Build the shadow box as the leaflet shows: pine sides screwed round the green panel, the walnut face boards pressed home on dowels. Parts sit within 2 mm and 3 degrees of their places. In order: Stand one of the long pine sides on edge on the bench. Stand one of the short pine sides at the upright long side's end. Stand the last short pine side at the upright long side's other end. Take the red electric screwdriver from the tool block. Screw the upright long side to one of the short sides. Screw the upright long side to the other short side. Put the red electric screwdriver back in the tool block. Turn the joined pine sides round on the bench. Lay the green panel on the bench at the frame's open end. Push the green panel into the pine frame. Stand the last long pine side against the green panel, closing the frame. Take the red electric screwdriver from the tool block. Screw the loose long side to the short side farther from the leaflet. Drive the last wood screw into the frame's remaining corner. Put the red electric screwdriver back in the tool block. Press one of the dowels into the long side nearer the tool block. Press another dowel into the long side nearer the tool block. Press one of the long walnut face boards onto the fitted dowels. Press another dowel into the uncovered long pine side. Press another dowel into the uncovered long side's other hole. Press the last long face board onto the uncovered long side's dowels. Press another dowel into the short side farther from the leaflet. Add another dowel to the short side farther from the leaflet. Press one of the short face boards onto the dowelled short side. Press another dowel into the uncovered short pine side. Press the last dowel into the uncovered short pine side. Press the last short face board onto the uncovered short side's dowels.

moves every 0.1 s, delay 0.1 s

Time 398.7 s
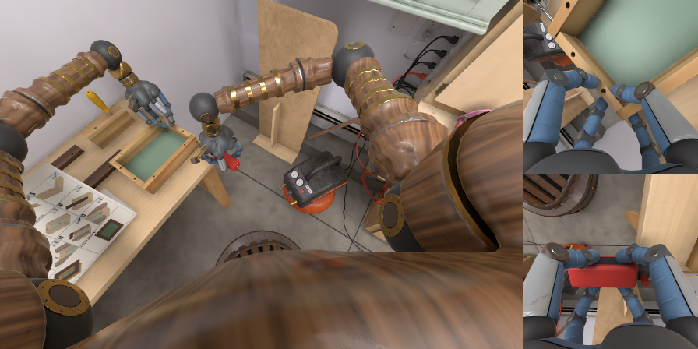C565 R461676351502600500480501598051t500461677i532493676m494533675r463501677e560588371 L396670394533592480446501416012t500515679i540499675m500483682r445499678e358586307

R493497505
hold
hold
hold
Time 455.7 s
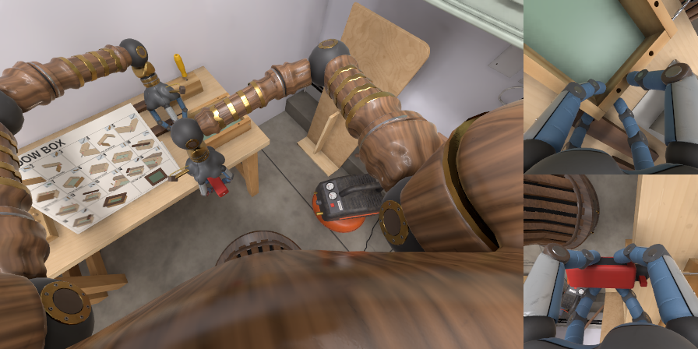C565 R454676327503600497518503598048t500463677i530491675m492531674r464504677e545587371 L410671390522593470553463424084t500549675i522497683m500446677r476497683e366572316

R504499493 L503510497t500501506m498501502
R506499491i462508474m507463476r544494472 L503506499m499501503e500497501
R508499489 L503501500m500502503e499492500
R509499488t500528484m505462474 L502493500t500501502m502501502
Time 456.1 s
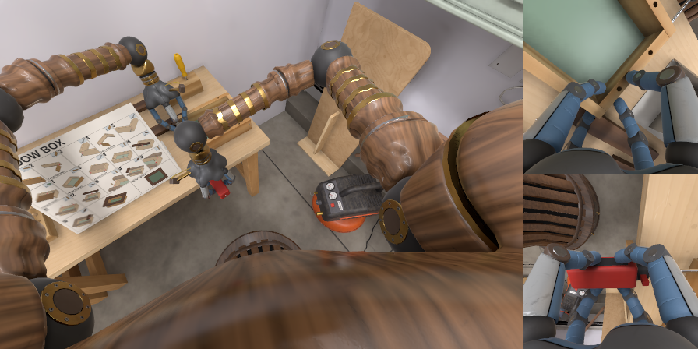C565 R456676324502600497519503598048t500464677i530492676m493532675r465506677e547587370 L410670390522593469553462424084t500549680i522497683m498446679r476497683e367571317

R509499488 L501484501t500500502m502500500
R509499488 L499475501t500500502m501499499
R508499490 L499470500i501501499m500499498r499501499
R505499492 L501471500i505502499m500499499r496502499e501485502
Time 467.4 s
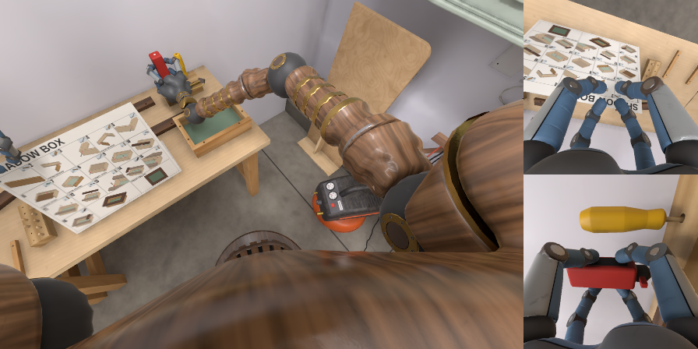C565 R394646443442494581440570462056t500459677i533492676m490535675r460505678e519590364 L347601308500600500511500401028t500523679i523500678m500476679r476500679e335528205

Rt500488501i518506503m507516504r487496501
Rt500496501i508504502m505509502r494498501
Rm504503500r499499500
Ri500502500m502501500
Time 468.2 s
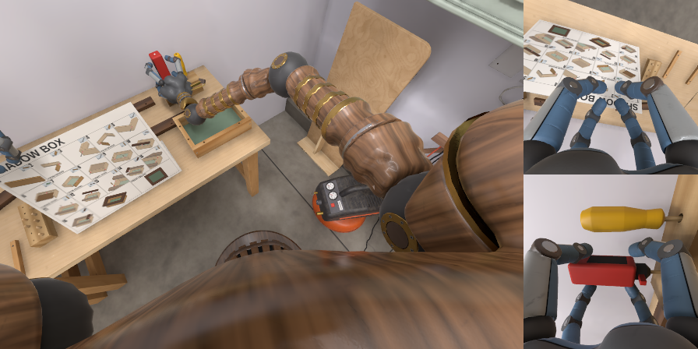C565 R395646442442494581440570462086t500447679i553500679m500553679r447500679e520590364 L347601309500600500511500401028t500523679i523500678m500476679r476500679e335528205

R522500471e518498506
R524501468e520499506
R519501475
R509500488
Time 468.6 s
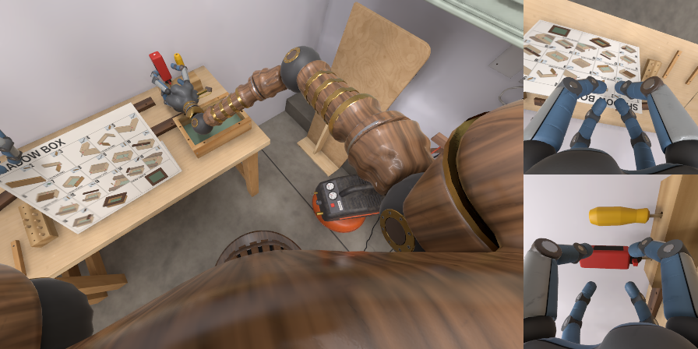C565 R404647430442494581440570462086t500447679i553500679m500553679r447500679e528588367 L347601309500600500511500401028t500523679i523500678m500476679r476500679e335529205

hold
hold
hold
hold
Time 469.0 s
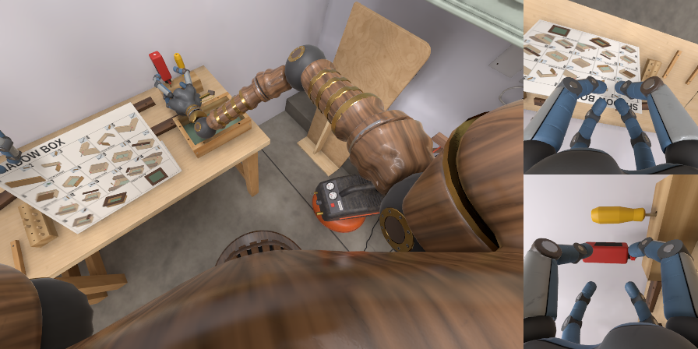C565 R406648427442494581440570462086t500447679i553500679m500553679r447500679e530588368 L346601309500600500511500401028t500523679i523500678m500476679r476500679e335529205

R506487494t500503500i497500500m500498500r502500500
R510475489499501500500t500508500i492500500m500492500r508500500
R515471490494504501500t500512500i488500500m500489500r512500500e516478508
R517473492489506503500t500512500i488500500m500489500r512500500e515480507
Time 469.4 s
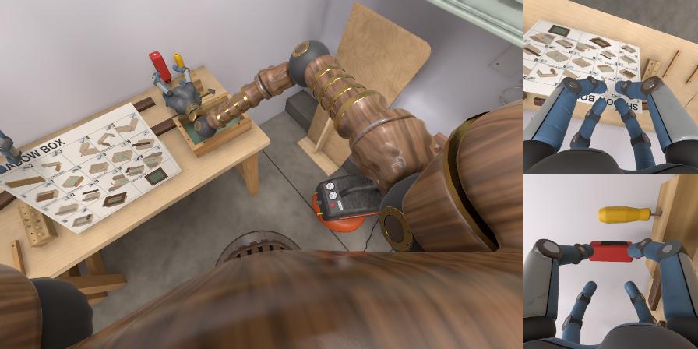C565 R409641425443495582439569461075t500453679i548500679m500548679r452500679e535582370 L347601308500600500511500401028t500523679i523500678m500476679r476500679e335529205

R516482497486508504500t500512500i488500500m500488500r512500500
R514491501485509503500t500512500i488500500m500488500r512500500
R513496502484509503500t500512500i487500500m500488500r512500500
R513496500484509503500t500512500i487500500m500488500r512500500
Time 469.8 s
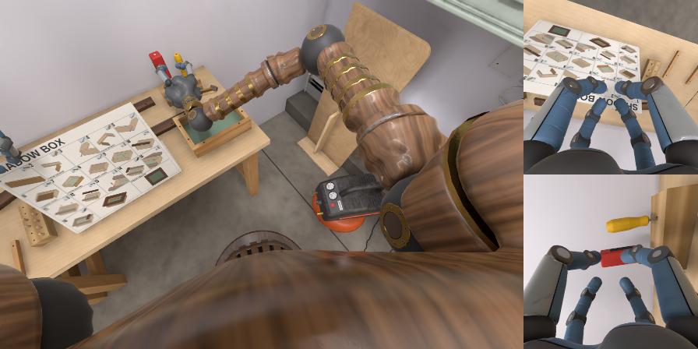C565 R415635424453511587431557455045t500469679i533500679m500534679r467500679e541578372 L346601309500600500511500401028t500523679i523500678m500476679r476500679e335529205

R514496497484509503500t500511500i487500500m500488500r513500500
R513496493484508503500t500506500i493500500m500493500r506500500e503496501
R513497489484508502500t500503499i495500499m500494499r506500499e503495501
R513498487484509502500t500503499i495500498m500496498r505500498e504496501
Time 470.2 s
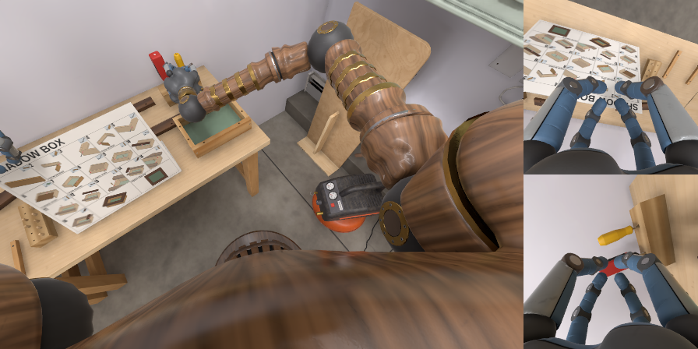C565 R421635422463531588423542453021t500481679i520500680m500522679r478500679e544577372 L346601309500600500511500401028t500523679i523500678m500476679r476500679e335529205

R512497485484509502500t500506497i490500495m500492496r509500496
R511495482485509502500t500501500i498500499m500499500r501500500
R509490479486510503500t500498501i503500501
R506485477486511504500m500502502
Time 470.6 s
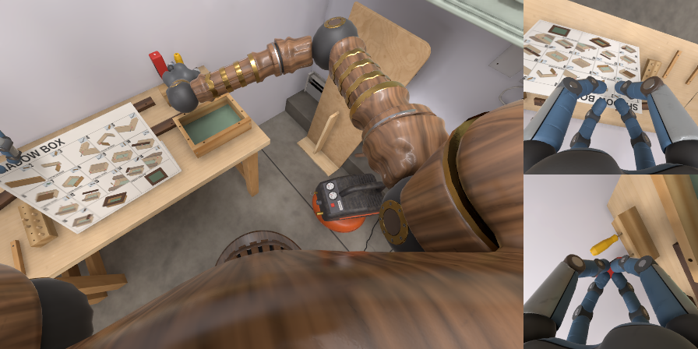C565 R426634415473550582415528455013t500484678i514500677m500517677r484500677e546576373 L346601309500600500511500401028t500523679i523500678m500476679r476500679e335529205

R504479474487513504500
R504475472488514504500e481497498
R506476474489514503500e482497498
R508478478488513503500e485498498
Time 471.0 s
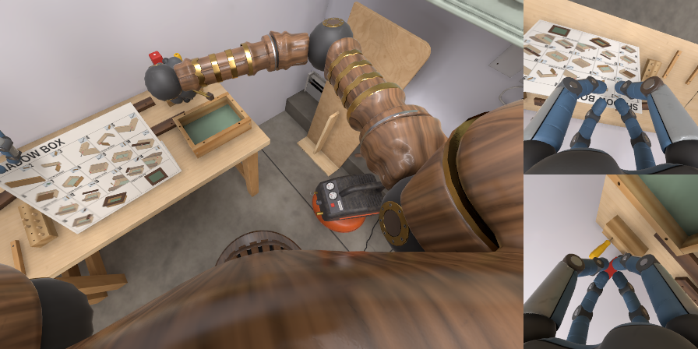C565 R428627405483563576407516466017t500482679i518500678m500519679r482500678e542576372 L346601309500600500511500401028t500523679i523500678m500476679r476500679e335529205

R508483482487513503500e487500498
R507487486487513503500
R505491489487513503500e488499498
R503493491487513503500e490485500
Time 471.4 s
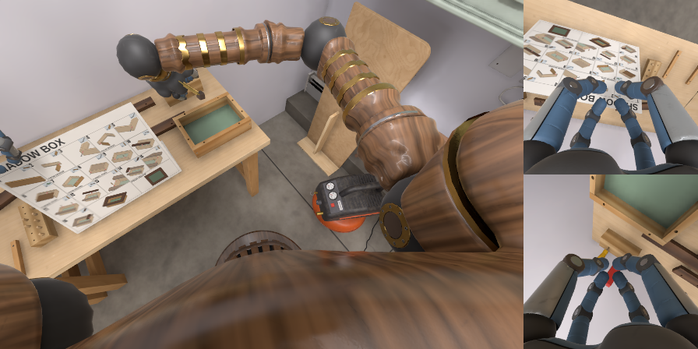C565 R431620396494577563401505485017t500482679i518500678m500519679r482500678e537575372 L346601309500600500511500401028t500523679i523500678m500476679r476500679e335529205

R502492491487512503500e491474501
R502491491487512503500e494472501
R502489489486512504500e495471500 Le499501504
R501488488486512504500e495473500 Le499501504
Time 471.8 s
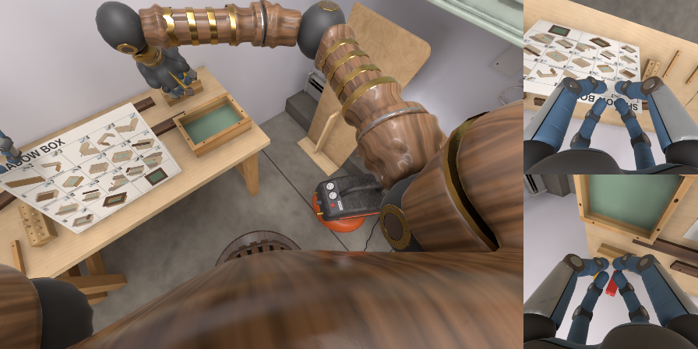C565 R432617392500587549400499501017t500482679i518500678m500519679r482500678e535567372 L346601309500600500511500401028t500523679i523500678m500476679r476500679e335529205

R500486487486511503500e494478499 Le499501504
R499486486486511503500e493479498
R499484485486512503500e493487498
R500483484486512503500e495497499
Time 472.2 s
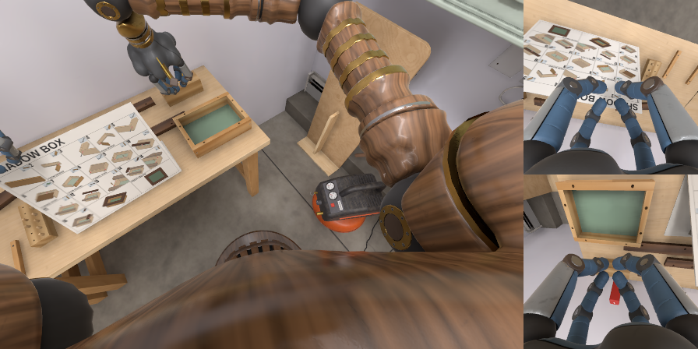C565 R432612385502595530402496519017t500482679i518500678m500519679r482500678e534555372 L346601309500600500511500401028t500523679i523500678m500476679r476500679e335528205

R500483484486511503500e497491499
R499484484486511503500e495486498
R499486486488509502500
R500488489491507502500
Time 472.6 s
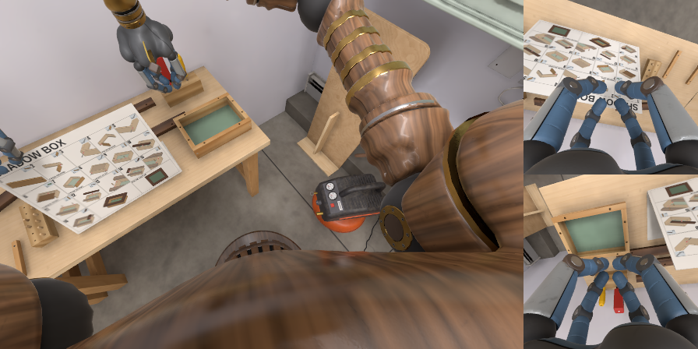C565 R430604377501600507408499539017t500482679i518500678m500519679r482500678e533551371 L347601309500600500511500401028t500523679i523500678m500476679r476500679e335528205

R501493494495504501500
R501498498498501500500
hold
hold
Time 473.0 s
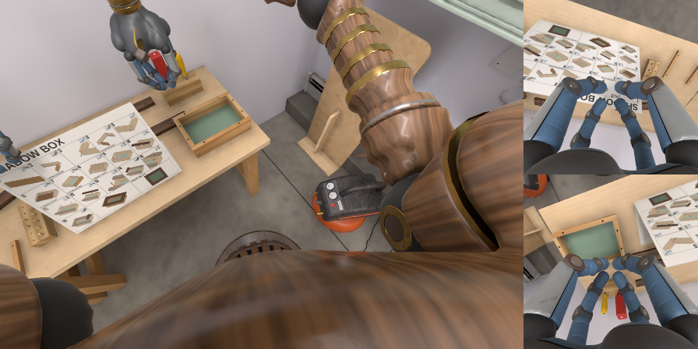C565 R430602375500600500410500543017t500482679i518500678m500519679r482500678e532551371 L346601309500600500511500401028t500523679i523500678m500476679r476500679e335528205

hold
R502499499
hold
R502500499
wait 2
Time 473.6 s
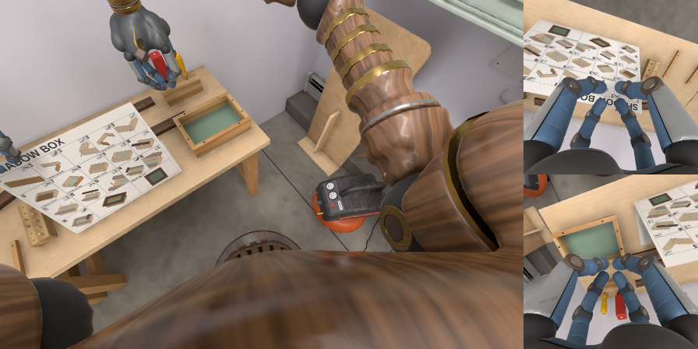C565 R430602375500600500410500543017t500482679i518500678m500519679r482500678e533551371 L346601309500600500511500401028t500523679i523500678m500476679r476500679e335528205

R502499499
hold
B500502501
B501508506
B503517513
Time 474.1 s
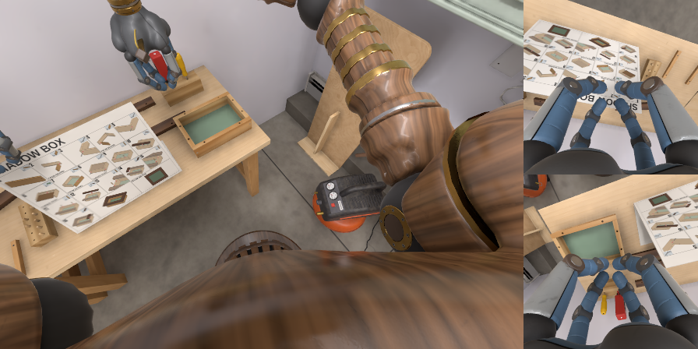C565 R430602374500600500410500543017t500482679i518500678m500519679r482500678e532551371 L346601308500600500511500401028t500523679i523500678m500476679r476500679e334528204

B505526520
B505534526
B506541531
B506547535
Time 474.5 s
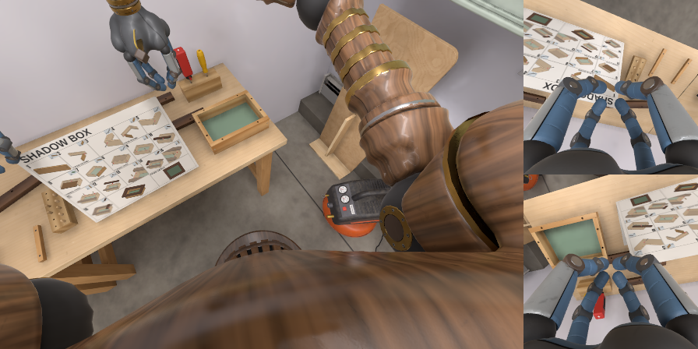C565 R430602374500600500410500543017t500482679i518500678m500519679r482500678e532551371 L346601308500600500511500401028t500523679i523500678m500476679r476500679e334528204

B507550539
B507552540
B507552541
B507551540
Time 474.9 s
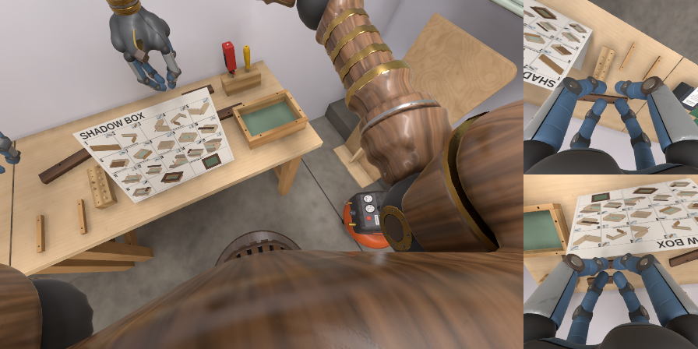C565 R430602374501600500410501543017t500482679i518500678m500519679r482500678e533551371 L346601308500600500511500401028t500523679i523500678m500476679r476500679e335528204

B507549538
B506545535
B505539531
B504532525
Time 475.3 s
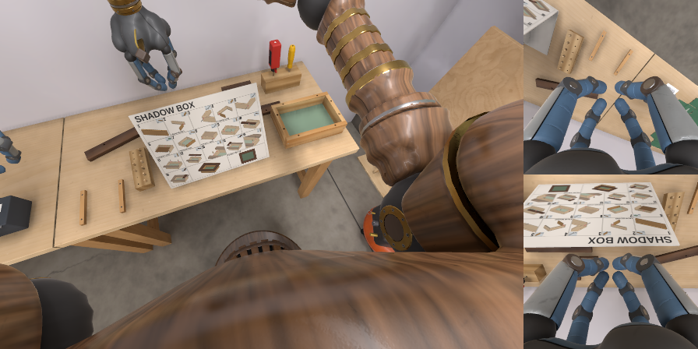C565 R431602374501600500410501543017t500482679i518500678m500519679r482500678e534551371 L347601309500600500511500401028t500523679i523500678m500476679r476500679e336528205

B504525519
B503516513
B501507506
hold
